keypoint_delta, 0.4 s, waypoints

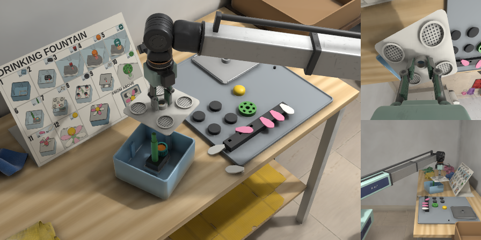R -48 927 954, 0 100 1, 84 -1 55, 29. Base. Camera 1109, 0 72 69, 100 0 0

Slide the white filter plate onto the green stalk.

R481501416525499514475500485 B500500500
